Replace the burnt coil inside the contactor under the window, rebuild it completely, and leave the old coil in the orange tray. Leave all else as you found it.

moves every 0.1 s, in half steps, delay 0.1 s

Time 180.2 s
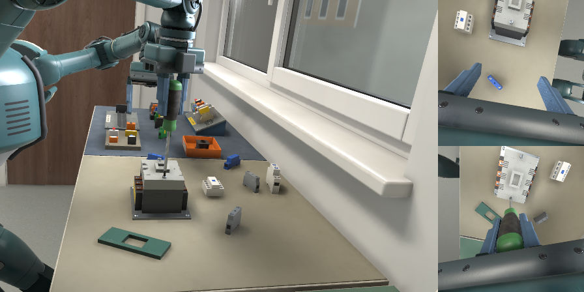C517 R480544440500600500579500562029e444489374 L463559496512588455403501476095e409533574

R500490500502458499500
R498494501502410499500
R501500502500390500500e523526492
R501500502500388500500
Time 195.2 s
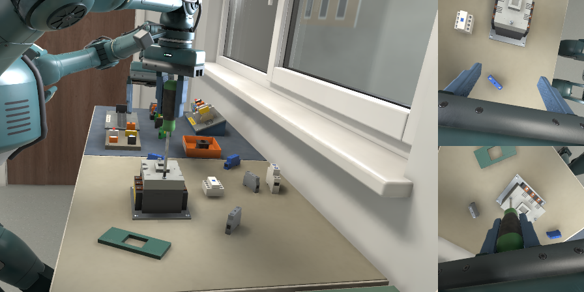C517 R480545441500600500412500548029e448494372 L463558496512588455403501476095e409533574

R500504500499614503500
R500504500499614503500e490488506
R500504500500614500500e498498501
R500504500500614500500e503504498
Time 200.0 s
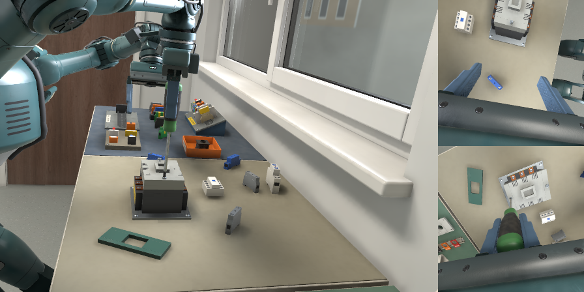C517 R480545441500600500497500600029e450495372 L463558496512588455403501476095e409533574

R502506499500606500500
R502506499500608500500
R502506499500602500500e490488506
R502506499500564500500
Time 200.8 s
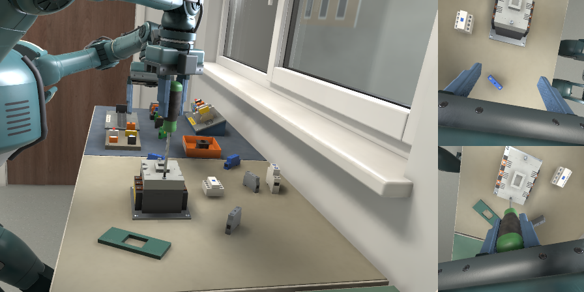C517 R480545440500600500568500573029e445490374 L463558496512588455403501476095e409533574

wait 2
R500498500500502500500
R500494500
R500482500500502500500
R500474500500488500500
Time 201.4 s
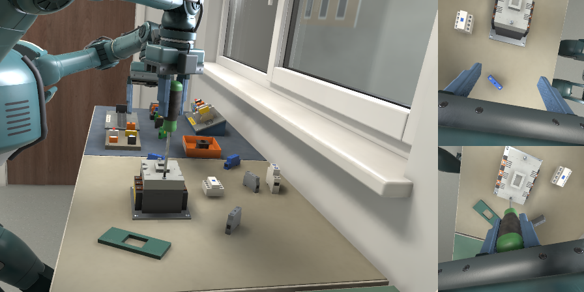C517 R480544440499600500569500573029e445490374 L463558496512588455403501476095e409533574

R498478504499446498500
R499486506499408498500e516516499
R499492510500394500500e520518502
R495494515500392500500e524522504
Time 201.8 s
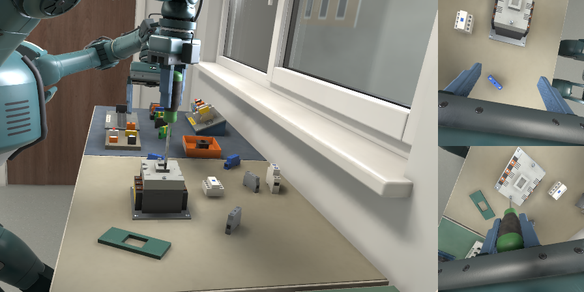C517 R480540441500600500537500593029e446491374 L463559496512588455403501476095e409533574

R496496519500392500500e524522508
R495498522500392500500e523522514
R493498526500392500500e522522517
R492498529502392499500e522520519
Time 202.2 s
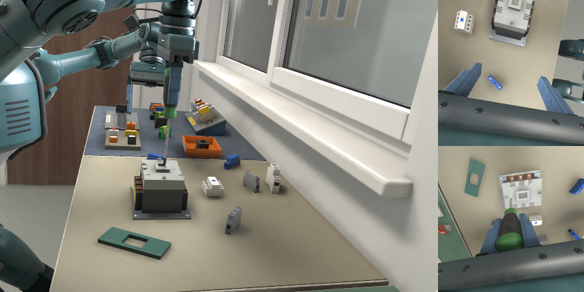C517 R479539445500600500456500590029e452496376 L463559496512588455403501476095e409533574

R493498530502392499500e519518523
R490500530499390498500e519520526
R492500531499390498500e520520528
R492500531500392500500e518520529
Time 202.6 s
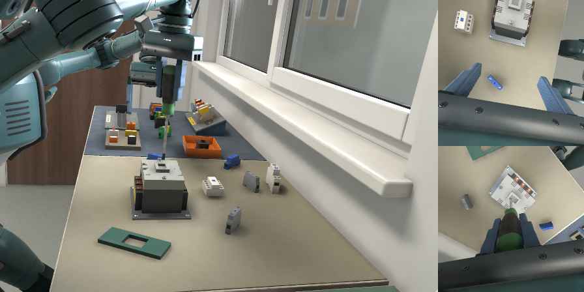C517 R477539452500600500404500528029e456501381 L463559496512588455403501476095e409533574

R492500531500392500500e517520530
R493500530500392500500e514520529
R492500529500390500500e508510528
R491502527502390499500e502502522
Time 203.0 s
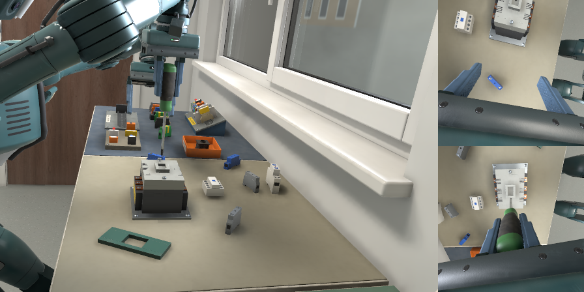C517 R475539459500600500415500448029e460505388 L463559496512588455403501476095e409533574

R494502525502392499500e504506521
R495502522501392497500e501502521
R496504519499390498500e501500516
R495504515500390500500e501500513
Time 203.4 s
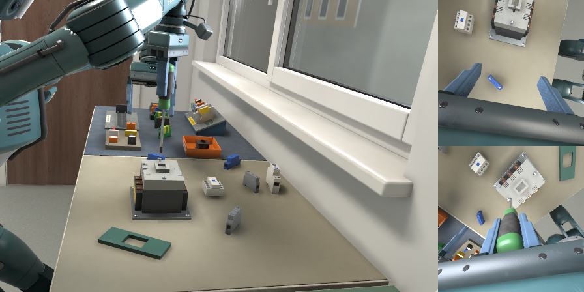C517 R474539464500600500481500402029e460506393 L463559496512588455403501476095e409534574

R498504511500392500500e500502507
R499504506500406500500e503506505
R499500503500446500500
R500500500
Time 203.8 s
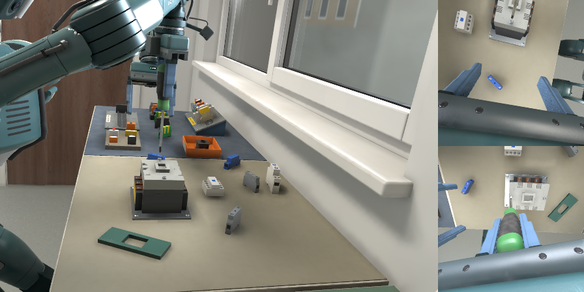C517 R473540467500600500556500417029e461506395 L463559496512588455403501476095e409533574

R500500500500498500500
hold
hold
R501506497
R502512496
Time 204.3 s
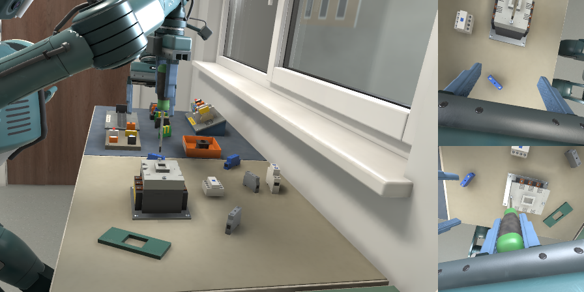C517 R473540467500600500563500422029e461507395 L463559496512588455403501476095e409533574

R501514497
R500514500
R500514500
R502514499500508500500
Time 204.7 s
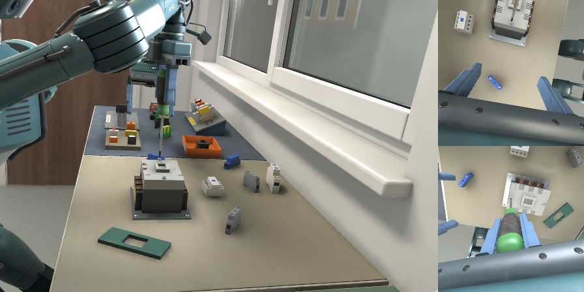C517 R473543466500600500563500422029e462508394 L463559496512588455403501476095e409533574

R500508500500548500500e494492494
R500508500500590500500e488480496
R500508500500610500500e486478497
R500508500500614500500e487478499
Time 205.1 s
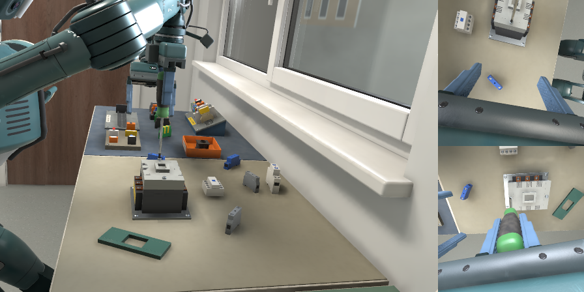C517 R473544466500600500532500405029e461506393 L463559496512588455403501476095e409533574

R501506502498614501500e486476500
R501506502498614501500
R499506503498614501500e482476502
R499506503500614500500
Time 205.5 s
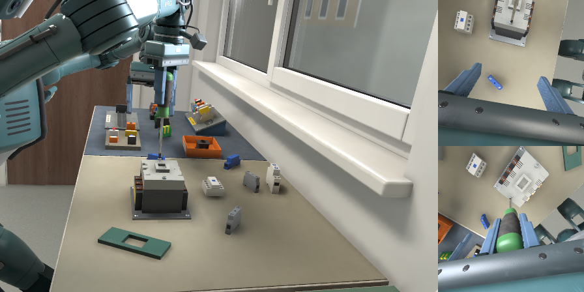C517 R473544466500600500449500414029e458501393 L463558496512588455403501476095e409533574

R501506502500614500500e478474502
R501506502500616500500
R501506502500616500500e477472505
R501506502500614500500e474470507
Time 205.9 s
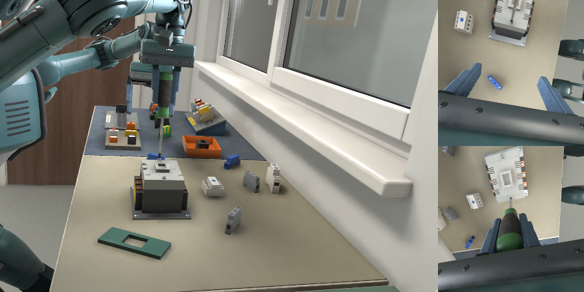C517 R473544466500600500401500484029e453496394 L463559496512588455403501476095e409534574

R501506502500614500500
R503506501501614502500e473474510
R503506501501614502500e481482507
R501506502500616500500e490492504
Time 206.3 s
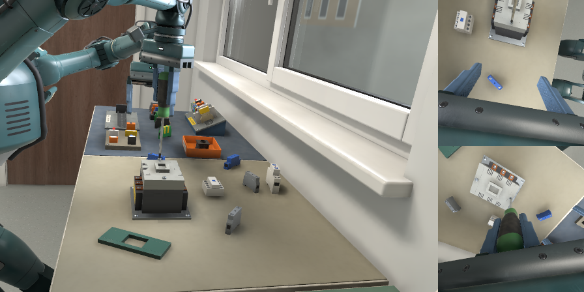C517 R474544466500600500423500564029e448490395 L463559496512588455403501476095e409533574

R500506500500616500500e497496502
R502506499500614500500e502500499
R502506499501614502500e502500499
R502506499501614502500e502502499
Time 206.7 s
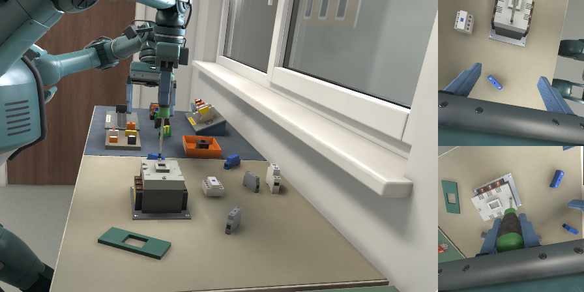C517 R473544466500600500500500600029e446488396 L463558496512588455403501476095e409533574

R502506499500616500500e502502499
R502506499500608500500e505504497
R502506499500566500500
R502506499500524500500
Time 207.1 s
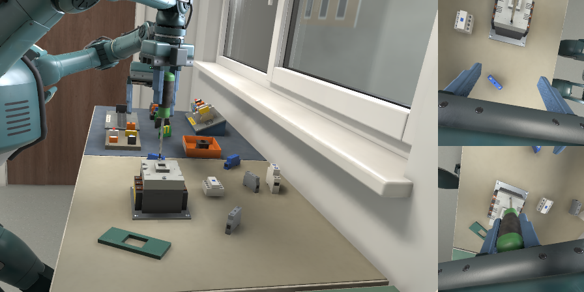C517 R474544466500600500575500567029e447489395 L463558496512588455403501476095e409533574

hold
hold
R500498500
R500490500499492498500
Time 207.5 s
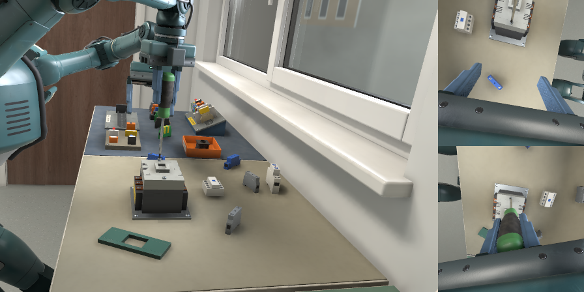C517 R474544466500600500581500559029e446489395 L463558496512588455403501476095e409533574

R501490502499452498500
R499494503500408500500
R500500500500390500500e528528492
R500500500500388500500
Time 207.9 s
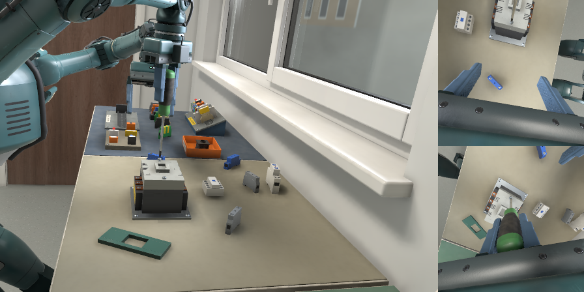C517 R474543466500600500546500589029e449491395 L463559496512588455403501476095e409533574

R500500500500388500500e524526497
R501500502500388500500
R498500501500388500500e519524500
R498500501500388500500
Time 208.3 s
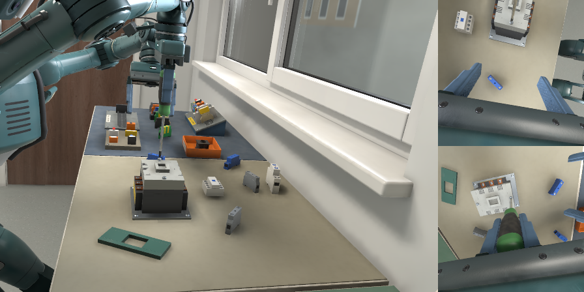C517 R474543466500600500462500593029e455497394 L463558496512588455403501476095e409533574

R498500501499386498500e517524501
R500500500499386498500
R497500499500386500500e514522500
R500500500500388500500
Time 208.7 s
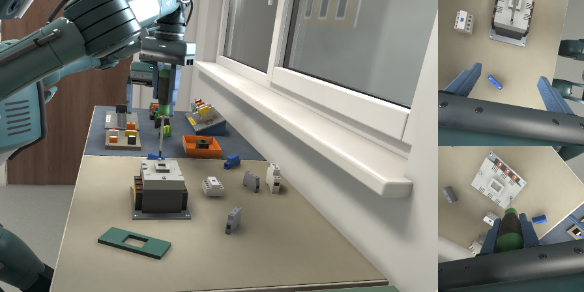C517 R473543467500600500405500531029e459503394 L463558496512588455403501476095e409533574

R500500500500388500500
R500500500500386500500e513522501
R499500498500386500500e502504499
R499500498500386500500e499500498
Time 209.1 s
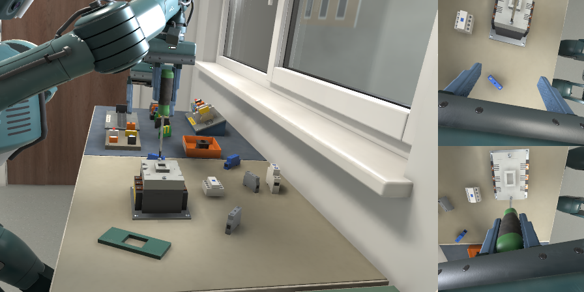C517 R473543466500600500415500448029e462508395 L463558496512588455403501476095e409533574

R500500500502388499500e501500497
R500500500502388499500e501500497
R499500498499386498500e502504499
R500500500499386498500e498498501
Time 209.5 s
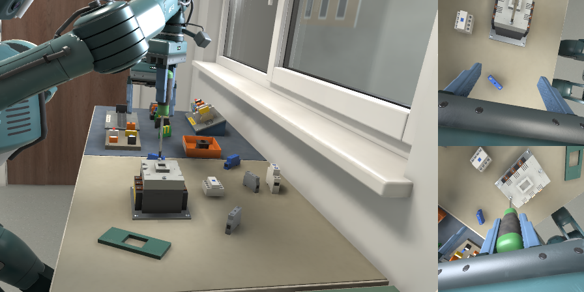C517 R473543466500600500484500401029e462508394 L463559496512588455403501476095e409533574

R502500499500386500500e500500500
R502498499500394500500e498496497
R502500499500436500500
R500498500500478500500
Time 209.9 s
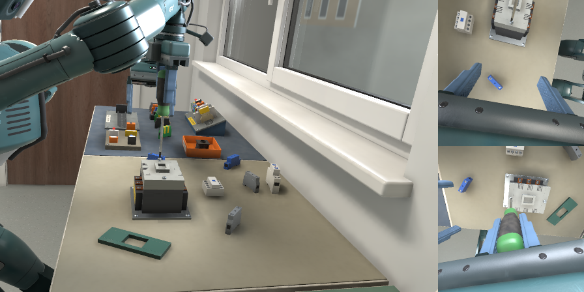C517 R473543466500600500559500419029e462508394 L463558496512588455403501476095e409533574

hold
hold
R498508501500500500500
R498516501500508500500
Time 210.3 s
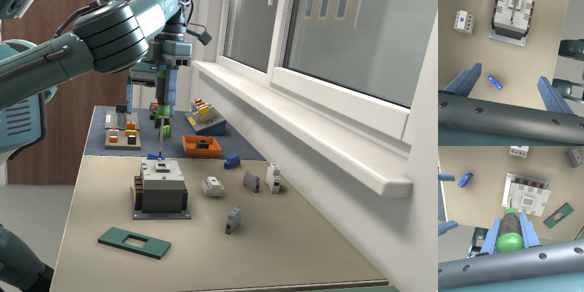C517 R473543466500600500562500422029e462508394 L463559496512588455403501476095e409533574

R500512500500548500500e494490494
R498508501500590500500e487478494
R498508501500610500500e486478497
R499508503500614500500e486478500
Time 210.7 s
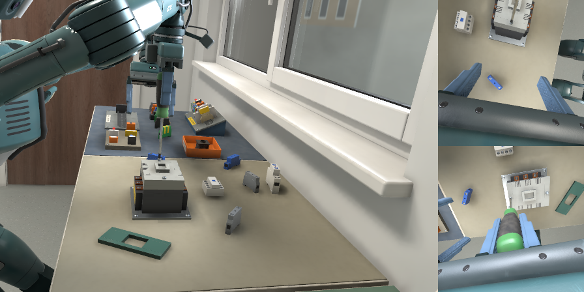C517 R473544466500600500521500402029e461506393 L463559496512588455403501476095e409533574

R501508502501614502500e486476500
R501506502501614502500e484476501
R499506503501614502500
R499506503498614501500e482474505
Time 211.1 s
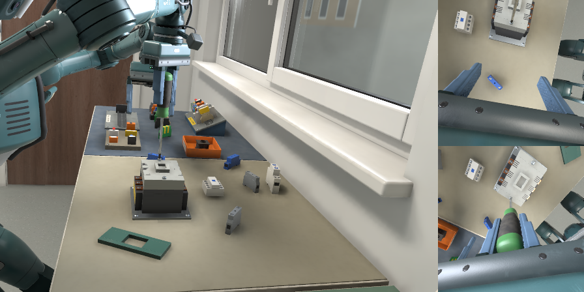C517 R473544466500600500440500420029e457501393 L463559496512588455403501476095e409533574

R499506503498616501500
R501506502501616502500e477474505
R501506502501614502500
R499506503500614500500e475474509
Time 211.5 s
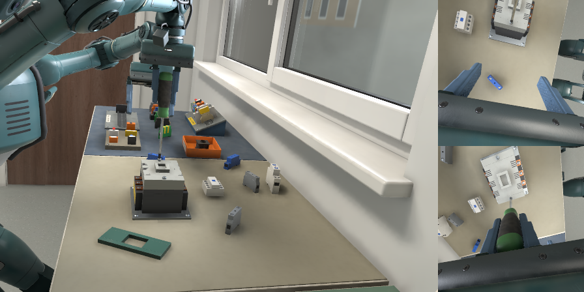C517 R473544466500600500400500495029e453495394 L463559496512588455403501476095e409533574

R499506503500614500500e473470510
R501506502501614502500
R501506502501614502500
R501506502501616502500e494494502
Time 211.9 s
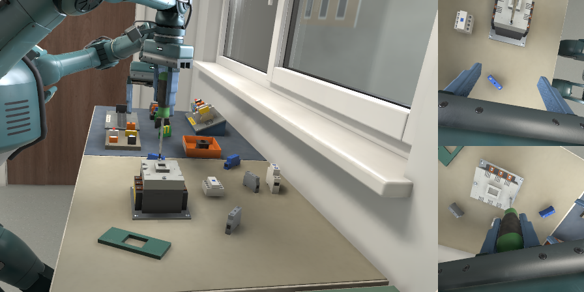C517 R473544467500600500431500572029e447489396 L463558496512588455403501476095e409533574

R500506500501616502500e503504498
R502506499501614502500e502504496
R500506500501614502500e503502498
R500506500501614502500e503502498
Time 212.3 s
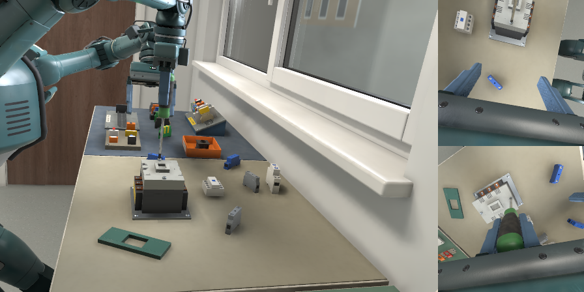C517 R474545466500600500510500599029e446488396 L463559496512588455403501476095e409534574

R500506500501614502500e499498498
R500506500501608502500e501500497
R500498500500568500500
R500490500500516500500
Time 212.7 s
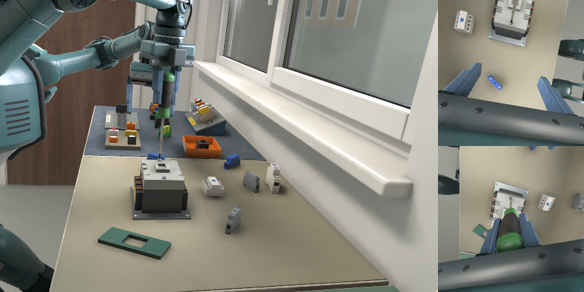C517 R474545466500600500578500562029e446488396 L463558496512588455403501476095e409533574

R500490500500456500500
R501496502500410500500
R501500502500390500500e526528493
R499500503500388500500
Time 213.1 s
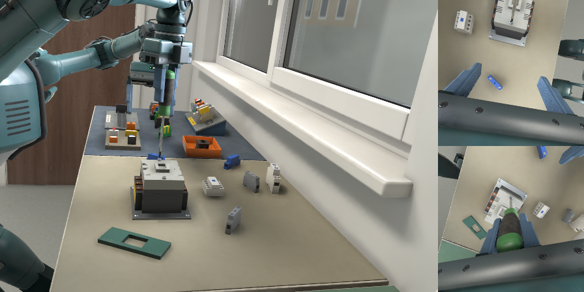C517 R474543466500600500546500589029e449491395 L463559496512588455403501476095e409533574

R498498501500388500500e523526495
R500500500500388500500
R498500501500388500500e515516498
R498500501500386500500
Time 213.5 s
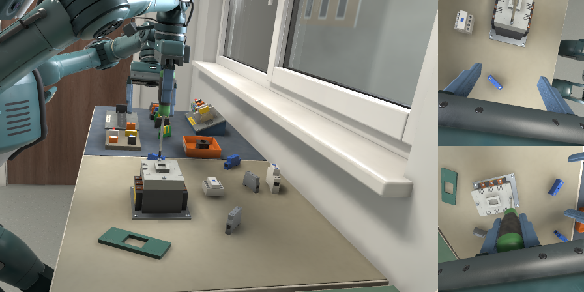C517 R474543467499600500462500593029e454497394 L463558496512588455403501476095e409533574

R498500501501386497500e515520498
R500502500502388499500
R499500498500388500500e514522500
R500500500500386500500
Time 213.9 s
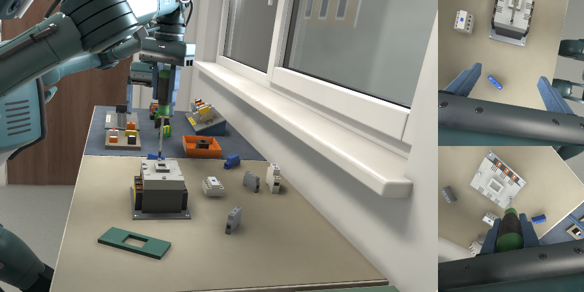C517 R473543467500600500405500531029e458501394 L463559496512588455403501476095e409533574

R498500501499386498500
R498500501499386498500e514522503
R499500498500388500500
R499500498500388500500e507514500
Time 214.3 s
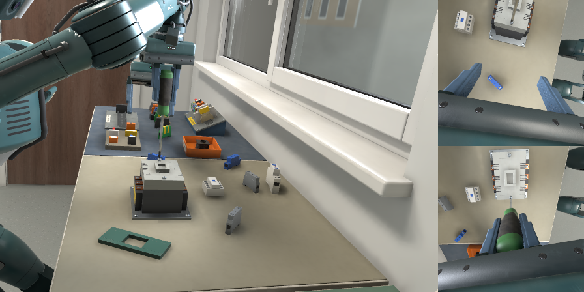C517 R473543467500600500415500448029e461507394 L463558496512588455403501476095e409533574

R502500499500386500500e499500498
R500498500501386497500
R500498500502388499500e499498498
R502500499500388500500e498496501
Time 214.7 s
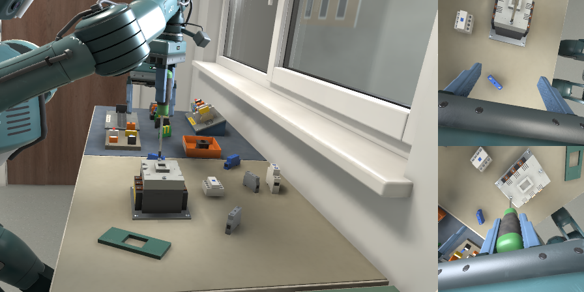C517 R473543467500600500485500401029e462509394 L463559496512588455403501476095e409533574

R502500499499386498500e496494498
R500500500500394500500e500500500
R500498500500436500500
R500500500500478500500
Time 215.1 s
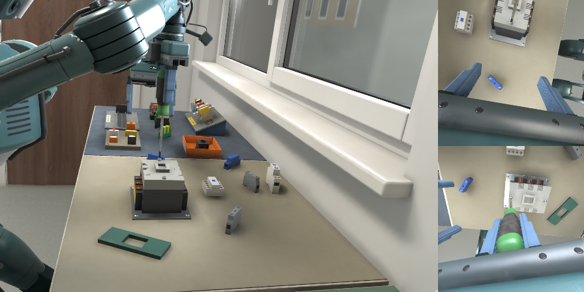C517 R473543466500600500559500419029e462508394 L463558496512588455403501476095e409533574

hold
hold
R501508497500500500500
R501516497500508500500
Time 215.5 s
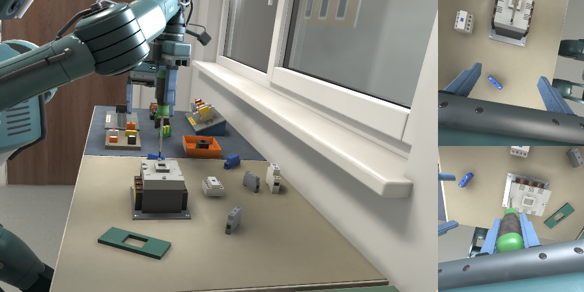C517 R473543466500600500563500422029e462509394 L463558496512588455403501476095e409533574

R502512499500548500500
R500506500500590500500e491482496
R500506500498610501500
R500506500498614501500e485474498
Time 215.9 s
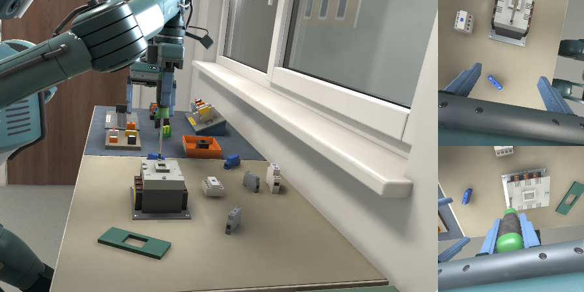C517 R473544466500600501522501402029e462508393 L463558496512588455403501476095e409533574

R501506502498614501500
R499506503498614501500e482474502
R499506503498614501500
R498506501500616500500e481474500
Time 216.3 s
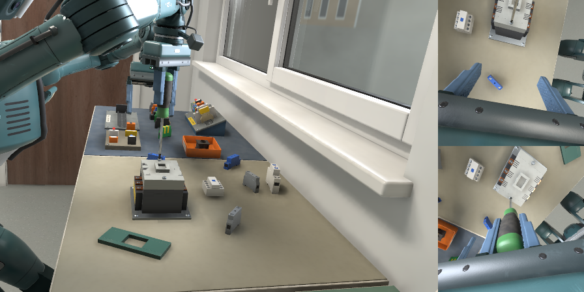C517 R473545466500600500440500420029e458502393 L463559496512588455403501476095e409533574

R500506500500616500500
R501506502500614500500e479474504
R501506502498614501500
R501506502498614501500e477472508
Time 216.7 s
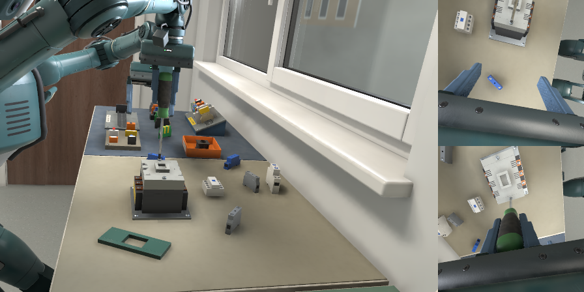C517 R473545466500600500400500494029e454497393 L463558496512588455403501476095e409534574

R501506502500614500500
R500506500500614500500e472472508
R503506501501616502500
R503506501501616502500
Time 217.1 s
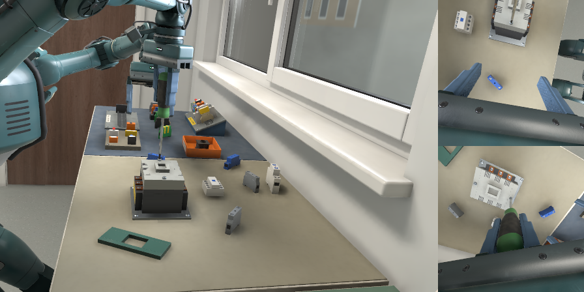C517 R473545466500600500431500572029e449491395 L463559496512588455403501476095e409533574

R503506501498614501500e495496503
R500506500500614500500e502500499
R502506499500614500500e499498498
R502506499500616500500e502500499
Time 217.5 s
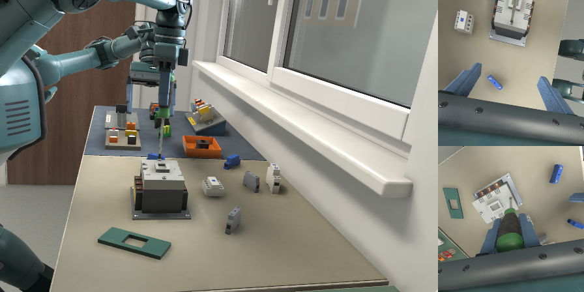C517 R474545466500600500510500599029e446489396 L463558496512588455403501476095e409533574

R502506499500616500500e505504497
R501504497500606500500
R502498499500566500500
R500490500500516500500
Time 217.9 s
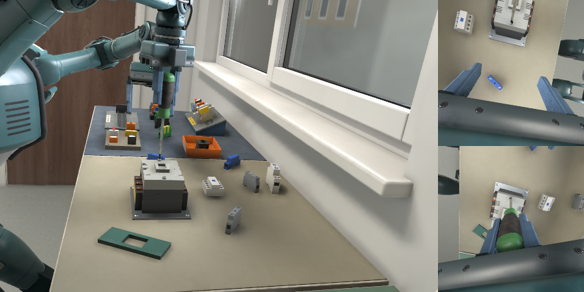C517 R474545466500600500578500562029e446488395 L463559496512588455403501476095e409533574

R500488500500456500500
R500494500499410498500
R501500502499392498500e527526495
R499500503500388500500
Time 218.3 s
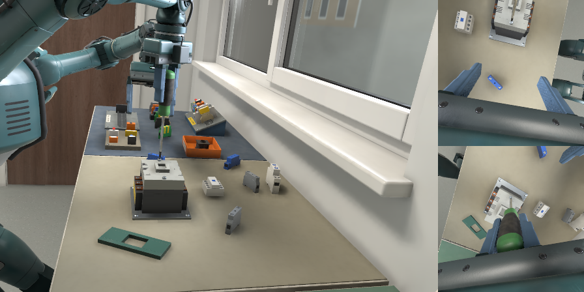C517 R474543466500600500546500589029e448490395 L463558496512588455403501476095e409533574

R500500500500388500500e523526495
R500500500500388500500
R498500501500388500500e516518499
R498500501500386500500
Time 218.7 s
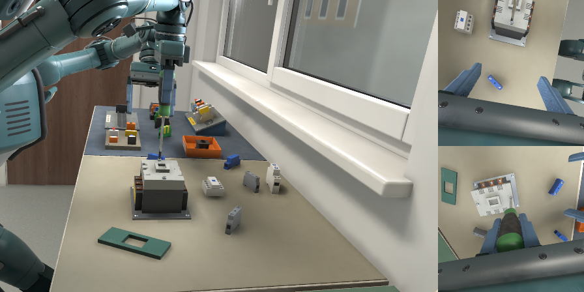C517 R474543466500600500463500593029e454496394 L463558496512588455403501476095e409533574

R498500501500386500500e516520499
R500500500500388500500
R498500501499388498500e516524499
R500500500499386498500
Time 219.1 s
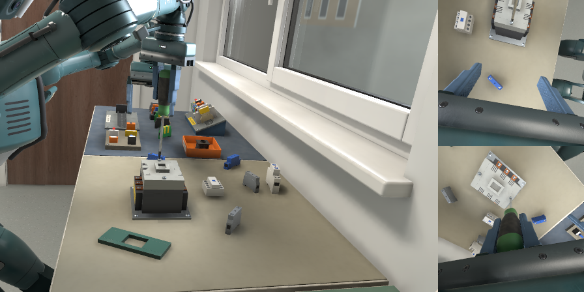C517 R473543467500600500405500532029e457501394 L463558496512588455403501476095e409533574

R499500498500386500500e514524500
R499500498500388500500
R500500500502388499500e513522501
R500500500500386500500
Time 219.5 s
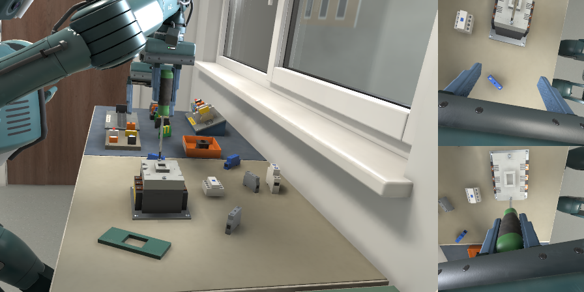C517 R473543466500600500414500448029e461506394 L463559496512588455403501476095e409533574

R499500498500386500500e502504499
R500500500500386500500e499498498
R500498500501386497500e499496498
R502500499499388498500e499500498
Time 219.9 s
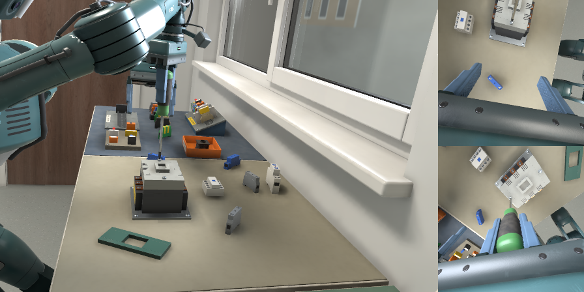C517 R473543466500600500485500401029e462509394 L463558496512588455403501476095e409533574

R502500499500388500500e499500498
R500500500500394500500e499498498
R500498500500434500500
R500500500500476500500
